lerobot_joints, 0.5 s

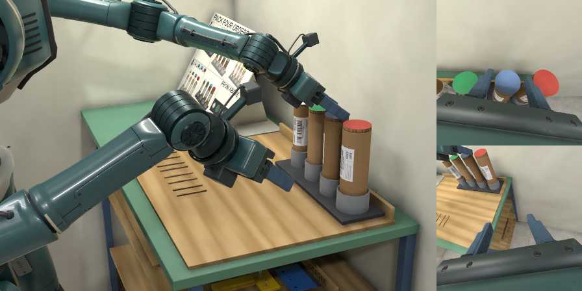R joints 1 49 11 116 -108 68 -20, 477 -327 243, 64 43 -64, 57 -82 1, 67. L joints 74 6 -85 57 27 -57 -111, 712 16 210, 79 0 -62, 0 -100 0, 61. Torso joints 480. Base. Camera 265 -1173 656, 15 91 -38, 98 -17 -3
{"right_j1.pos": 0.8, "right_j2.pos": 49.4, "right_j3.pos": 11.4, "right_j4.pos": 115.9, "right_j5.pos": -108.2, "right_j6.pos": 67.7, "right_j7.pos": -20.3, "right_grip.pos": 61, "left_j1.pos": 74.2, "left_j2.pos": 5.5, "left_j3.pos": -84.8, "left_j4.pos": 57.4, "left_j5.pos": 27.3, "left_j6.pos": -57.2, "left_j7.pos": -111.0, "left_grip.pos": 55, "t1.pos": 479.9, "forward.pos": 0.0, "left.pos": 0.0, "turn_left.pos": 0.0}

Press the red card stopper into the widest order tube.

{"right_j1.pos": 0.7, "right_j2.pos": 49.4, "right_j3.pos": 11.4, "right_j4.pos": 116.0, "right_j5.pos": -108.2, "right_j6.pos": 67.7, "right_j7.pos": -20.3, "right_grip.pos": 61, "left_j1.pos": 75.8, "left_j2.pos": 6.0, "left_j3.pos": -83.9, "left_j4.pos": 58.8, "left_j5.pos": 28.8, "left_j6.pos": -58.9, "left_j7.pos": -112.2, "left_grip.pos": 55, "t1.pos": 479.9, "forward.pos": 0.0, "left.pos": 0.0, "turn_left.pos": 0.0}
